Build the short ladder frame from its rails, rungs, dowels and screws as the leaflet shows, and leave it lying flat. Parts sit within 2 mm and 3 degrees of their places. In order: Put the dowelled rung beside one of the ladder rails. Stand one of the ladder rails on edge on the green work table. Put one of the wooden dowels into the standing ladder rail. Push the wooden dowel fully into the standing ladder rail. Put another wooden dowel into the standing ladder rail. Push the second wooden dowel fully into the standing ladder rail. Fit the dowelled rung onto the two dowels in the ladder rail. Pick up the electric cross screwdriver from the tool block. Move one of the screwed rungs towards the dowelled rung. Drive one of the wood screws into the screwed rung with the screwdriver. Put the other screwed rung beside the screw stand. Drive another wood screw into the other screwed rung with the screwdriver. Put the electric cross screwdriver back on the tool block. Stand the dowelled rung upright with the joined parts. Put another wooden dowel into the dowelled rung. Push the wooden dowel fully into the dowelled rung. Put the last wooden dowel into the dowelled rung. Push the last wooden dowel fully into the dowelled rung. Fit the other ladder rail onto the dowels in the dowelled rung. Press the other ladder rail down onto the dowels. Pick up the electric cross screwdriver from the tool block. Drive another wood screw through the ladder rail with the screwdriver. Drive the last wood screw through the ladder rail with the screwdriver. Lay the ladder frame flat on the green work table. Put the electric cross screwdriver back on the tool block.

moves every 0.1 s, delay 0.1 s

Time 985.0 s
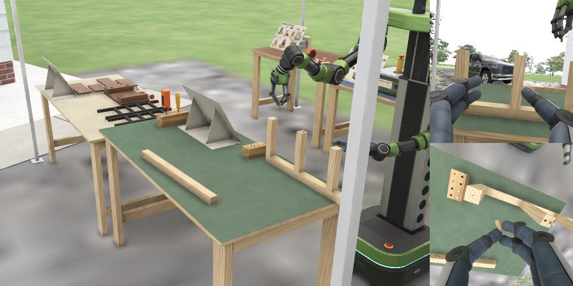C522 R583662790505599488585490449000t500492645i512508647m488503644e653639843 L654712778420474446444500583059t500539645i512462647m488462647e789706817

R535512445496495498500
R534522448494497499500
R532528453492499499500
R527530462492501500500
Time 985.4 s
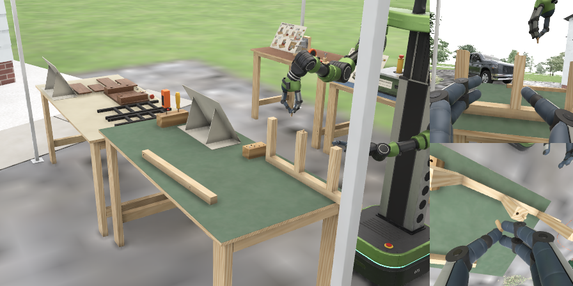C522 R595669771507598483587485453000t500493645i512508647m488503644e659636836 L654712778420474446444500583059t500539645i512462647m488462647e789706817

R520526471493502500500
R512516484495502500500
R506508493
hold
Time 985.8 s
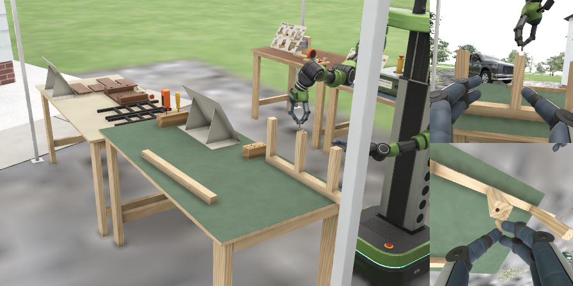C522 R600676763507597476586482453000t500492645i512508647m488503644e663639835 L654712778420474446444500583059t500539645i512462647m488462647e789706817

hold
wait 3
R501499503
hold
R501499503
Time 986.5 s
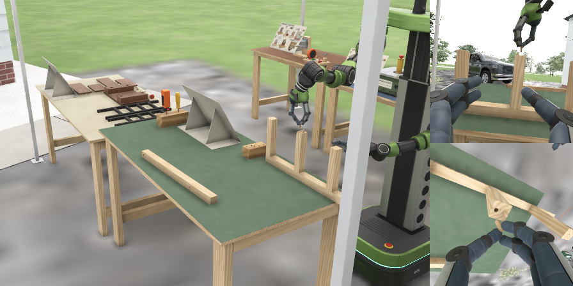C522 R600676763507597476586482453000t500492645i512508647m488503644e663640835 L654712778420474446444500583059t500539645i512462647m488462647e789706817

hold
hold
R502501505501500496500
R504502507501500492500
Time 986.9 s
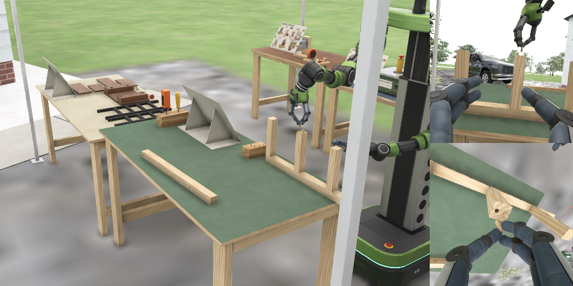C522 R600676763508597476586481453000t500492645i512508647m488503644e662640835 L654712778420474446444500583059t500539645i512462647m488462647e789706817

R504505508502500491500
R504507507501500493500
R503506505
hold
